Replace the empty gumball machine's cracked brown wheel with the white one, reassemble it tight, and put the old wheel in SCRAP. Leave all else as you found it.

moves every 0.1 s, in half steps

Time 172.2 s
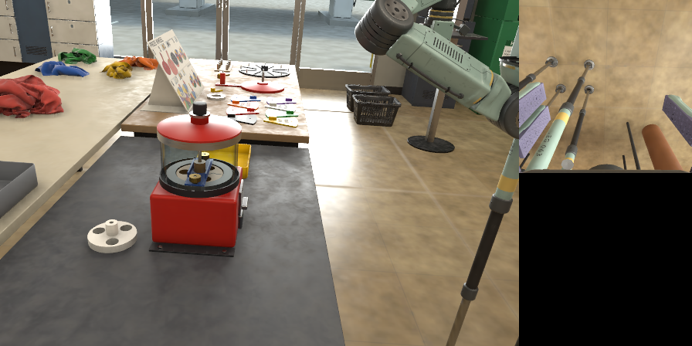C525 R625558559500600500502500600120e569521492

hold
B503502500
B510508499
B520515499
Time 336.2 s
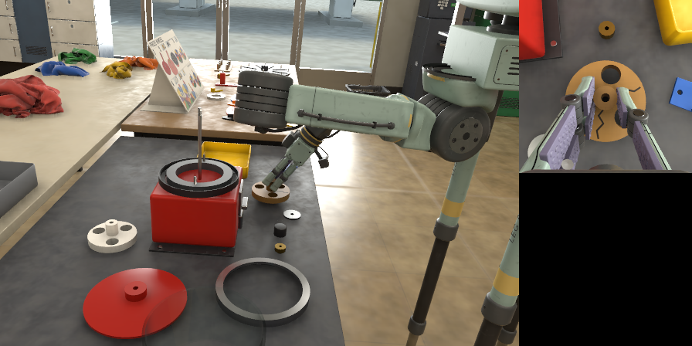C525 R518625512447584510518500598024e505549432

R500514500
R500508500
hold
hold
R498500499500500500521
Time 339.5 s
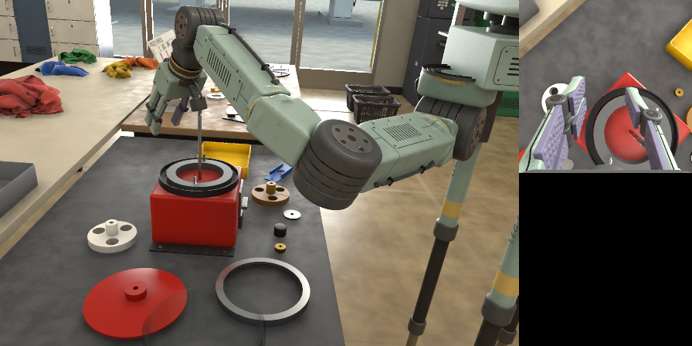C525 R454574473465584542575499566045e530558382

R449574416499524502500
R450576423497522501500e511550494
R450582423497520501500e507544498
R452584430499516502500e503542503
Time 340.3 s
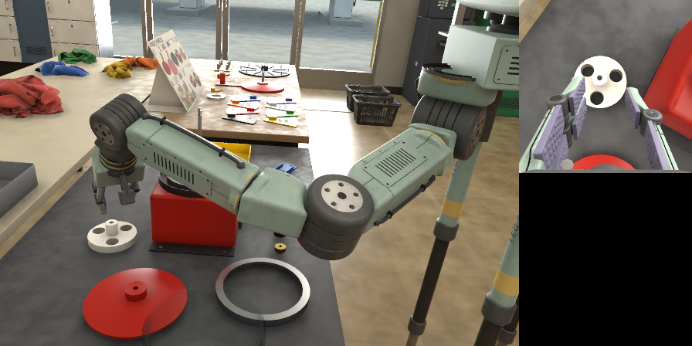C525 R433609444476584549590499545045e531578383

R484540507499500502500
R493518508
hold
hold
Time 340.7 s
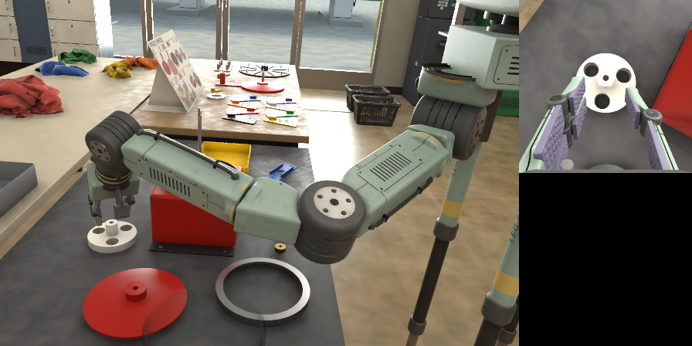C525 R431615445476584549590500544045e530580385

hold
hold
hold
R496514509
R491528518
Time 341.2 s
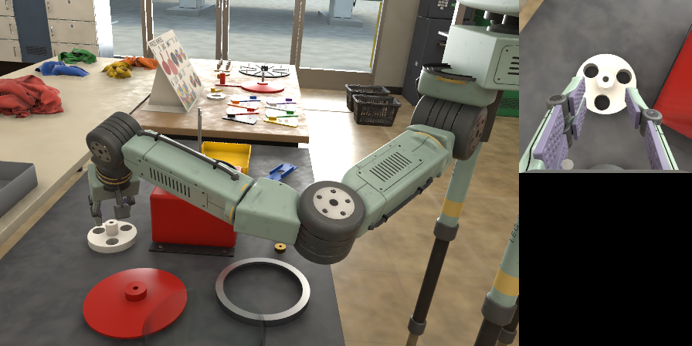C525 R431616446476584549590500545045e530581385

R488542525
R487544527e489514517
R489538522e491508513
R491528518
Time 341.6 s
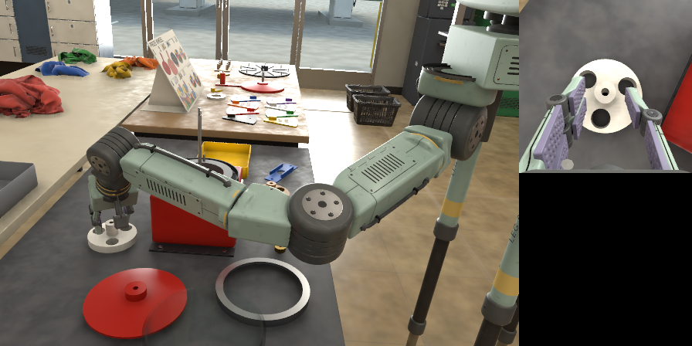C525 R428625451476584549590500544045e527584389

R494520510
R495514507500500500460
R499508504500500500460
R499504502500500500460
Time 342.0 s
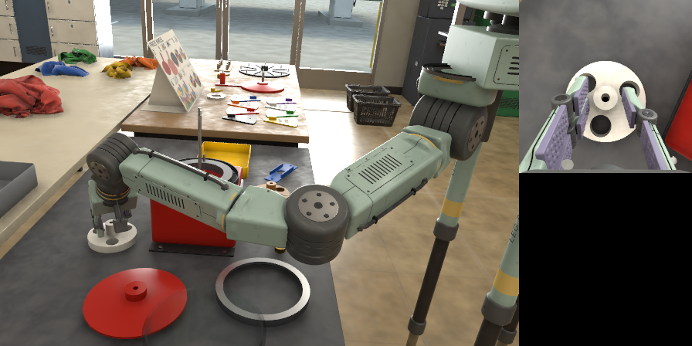C525 R428627452476584549590500544034e526585390

R500502500500500500462
R500500500
hold
hold
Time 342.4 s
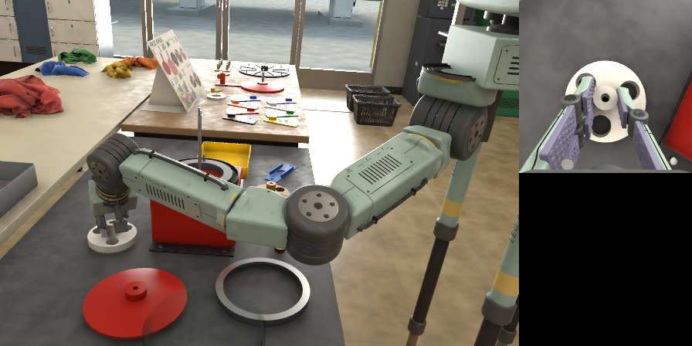C525 R428628452476584549590500544025e527585390

hold
R500484500
R500466500
R502440501500498500500
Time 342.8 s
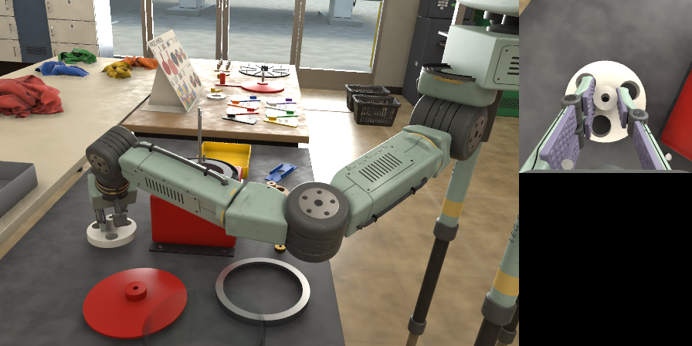C525 R428623452476584549590500545024e526584390

R506422502500494500500e499460487
R513400505500482500500e504450478
R522388509500472500500e513446471
R532386512500458500500e516440470
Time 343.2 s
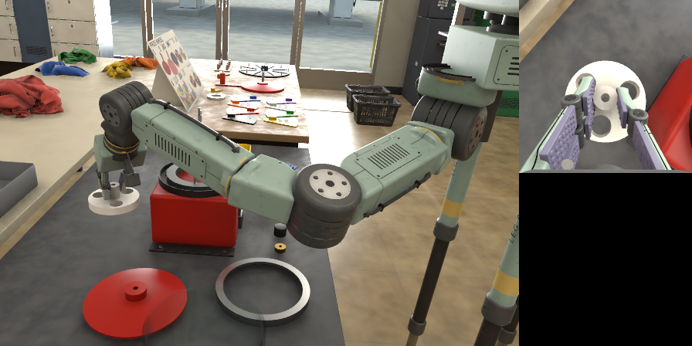C525 R430605453470584545583500555024e527574386

R537390516500450500500e517436472
R542392518500444500500e515428478
R548394521503442499500e512424485
R552396522503442499500e505418498
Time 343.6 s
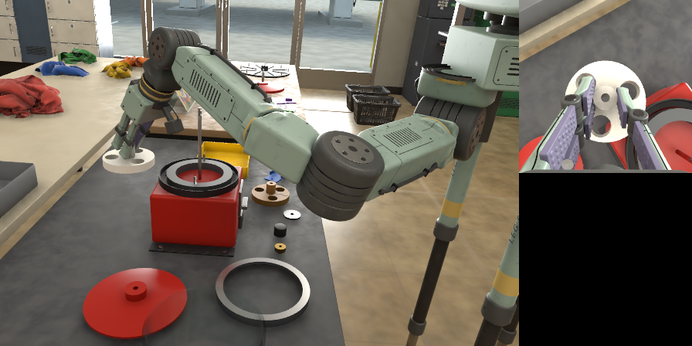C525 R440579458453584528552500585024e531560381

R555394523501442498500e502410507
R560400523501442498500e497406520
R559404525501442498500e495406530
R565410527501444498500e494408538
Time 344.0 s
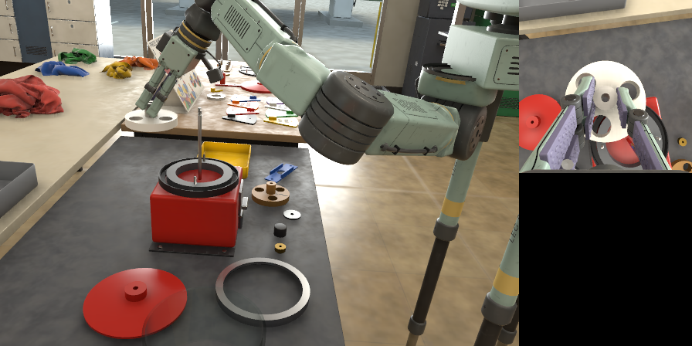C525 R453559462446584507513500599024e531541384

R572418530500450500500e497412542
R572444530500462500500e500432534
R570470529501474498500e501452526
R562494528501484498500
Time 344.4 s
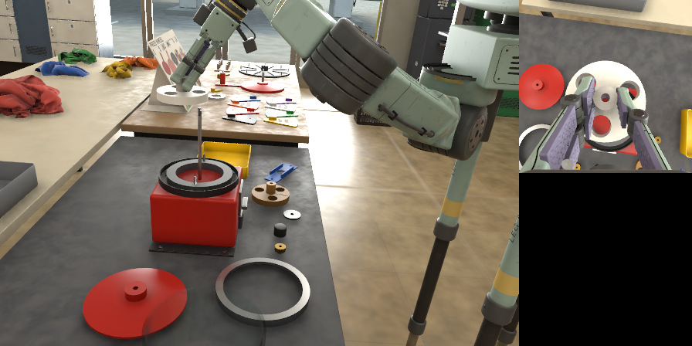C525 R466549468445583494490500599024e531526391

R555508525501492498500
R537518516501496498500
R521522508
R506516502
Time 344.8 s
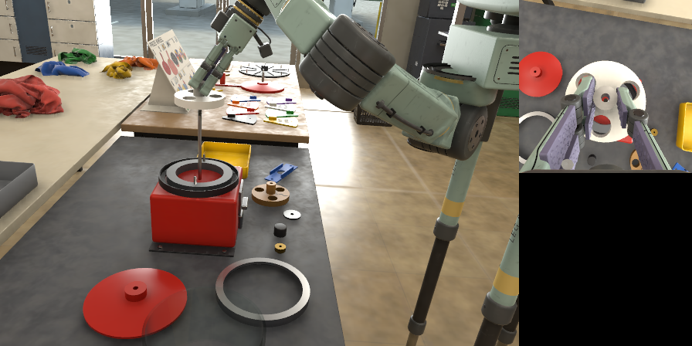C525 R475552471446584492485500599024e530525392

hold
hold
hold
R500510500
R500520500
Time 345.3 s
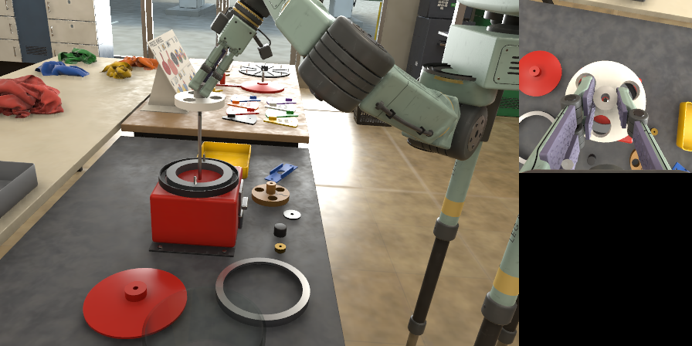C525 R474553471446584492486500599024e530526392

R500532500
R500544500e498516493
R500562500e497524490
R500578500e495530490
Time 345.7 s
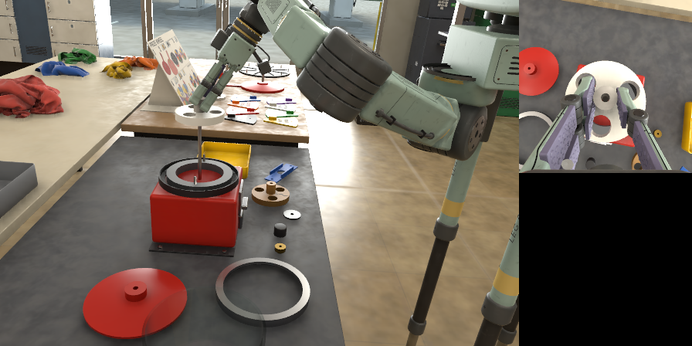C525 R474562471446584492486500599024e529529390

R500590500e494538489
R500588500e493538491
R500588500e492538493
R500582500
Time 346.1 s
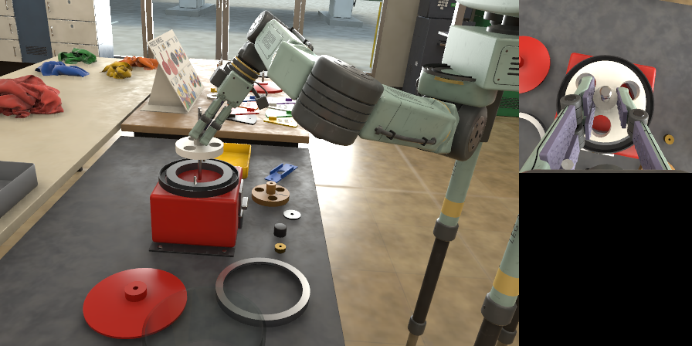C525 R474581471446584492485500599024e528537388

R503570499
R502556501
R500540500
R500528500
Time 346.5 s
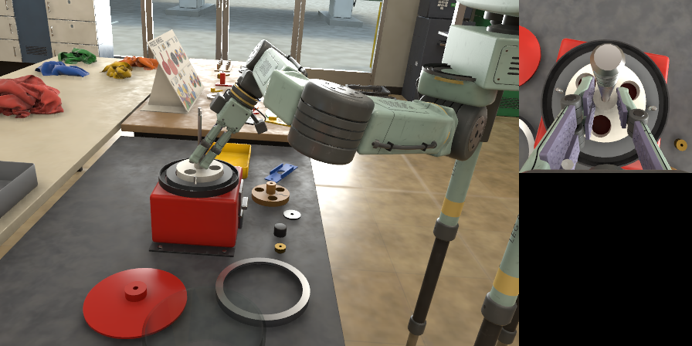C525 R474593471446584492486500599024e526544388

R500520500
R500514500e500500500
hold
hold
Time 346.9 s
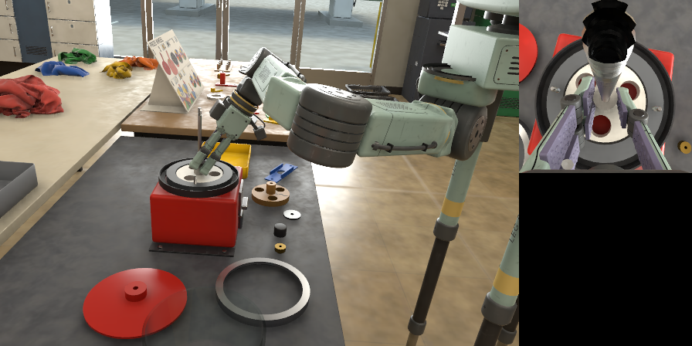C525 R474596471446584492486500599024e526544388

hold
R500500500500500500521
hold
hold
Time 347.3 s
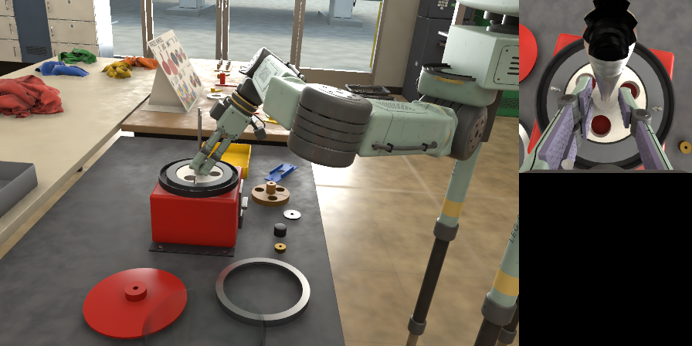C525 R474596471446584492486500599033e526544388

R503498499
R508488501
R516474502500500500513
R528456504
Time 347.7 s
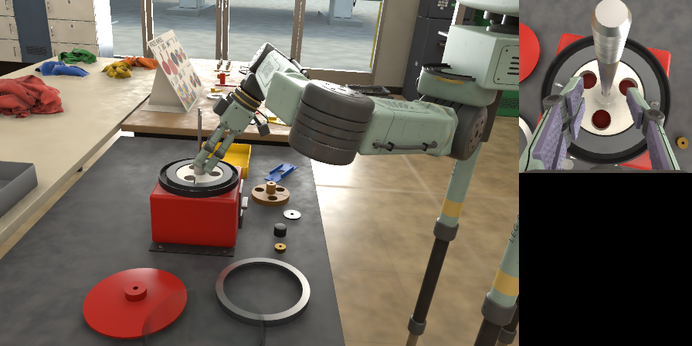C525 R476594471446584492486500599049e527543387

R538444508
R541448522501504498500e500468511
R543456538499514497500
R546472563500532496500
